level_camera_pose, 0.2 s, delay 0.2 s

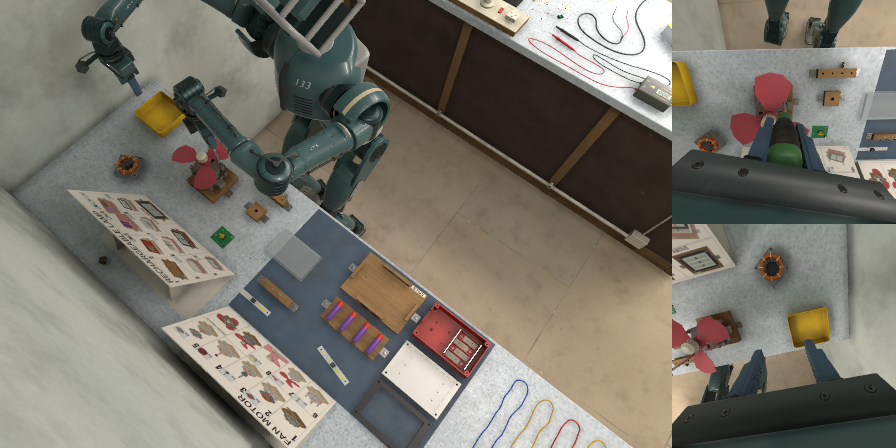R -604 1126 931, 0 100 -1, -76 0 65, 56. L -366 1172 776, 0 100 0, 58 0 -81, 29. Base. Camera 1422, 0 92 40, 100 0 0
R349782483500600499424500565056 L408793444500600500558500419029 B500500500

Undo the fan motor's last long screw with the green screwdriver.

L408794444500600500600500503001
